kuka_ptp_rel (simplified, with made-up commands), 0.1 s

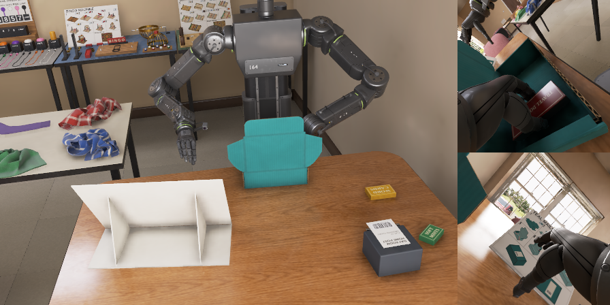R joints -7 52 -10 116 9 -27 43, 527 -305 901, 57 8 -82, 81 11 57, 81, tips 13 -10 103, 17 89 104, 3 90 105, -11 90 102, -23 86 87. L joints 56 37 -92 100 73 -38 -24, 413 28 770, 0 0 -100, -11 99 0, 36, tips 13 -10 104, 18 -59 106, 4 -59 105, -11 -59 102, -23 -58 92. Torso joints 732. Base. Camera 1917 -139 1666, -88 -3 -47, 1 100 -8

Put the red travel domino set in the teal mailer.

L: PTP_REL {A1 0.04, A2 0.03, A3 0.02, A4 0.08, A5 -0.01, A6 -0.06, A7 0.06}
L: GRIP(36.5)
L: SET_thumb({thumb_x 0.0, thumb_y 5.9, thumb_z 0.5})
L: SET_index({index_x 0.1, index_y -3.5, index_z 0.5})
L: SET_middle({middle_x 0.0, middle_y -1.5, middle_z 0.5})
L: SET_ring({ring_x -0.1, ring_y -1.5, ring_z 0.0})
L: SET_little({little_x 0.0, little_y -1.4, little_z 0.0})
